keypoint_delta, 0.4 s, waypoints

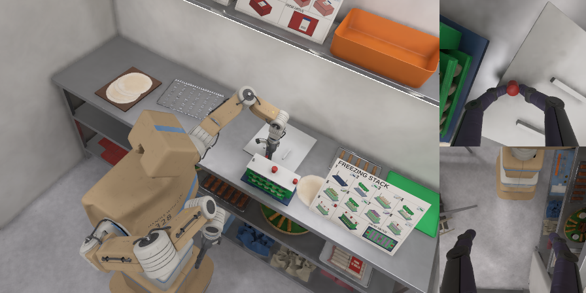R 66 1172 456, 0 100 0, 52 0 85, 126, tips 0 -74 146, 0 74 147. L 384 1387 1055, 0 100 0, 4 0 100, 15, tips 0 17 145, 0 -15 145. Base. Camera 1414, 7 78 62, 100 -9 0

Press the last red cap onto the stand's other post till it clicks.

R500500500500500500500500500 L501455499498500486500500516t500487495i500519492
